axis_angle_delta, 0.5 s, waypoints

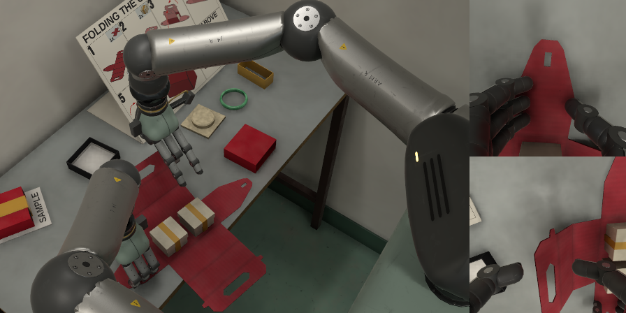R 664 -179 112, 1 0 -100, -97 23 -1, 47, tips 0 -33 129, 23 102 129, 0 32 131, -23 102 129. L 580 37 20, 0 -1 -100, 98 -22 0, 37, tips 0 28 145, 23 -25 147, 0 -27 147, -23 -26 147. Base. Camera 101 373 1089, 34 -51 -79, -83 -55 0

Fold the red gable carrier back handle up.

right position: -1.1 0.4 -4.2; rotation: 0.77 0.20 -0.61 0.2; gripper: 4.7; thumb: 0.0 0.0 0.0; index: 0.0 0.0 0.0; middle: 0.0 0.0 0.0; ring: 0.0 0.0 0.0
left position: -0.1 0.0 -1.2; rotation: -0.49 0.87 -0.09 0.7; gripper: 4.3; thumb: 0.0 0.6 0.2; index: 0.0 -0.4 0.2; middle: 0.0 0.1 0.1; ring: 0.0 0.0 0.0
base: 0.0 0.0 0.0
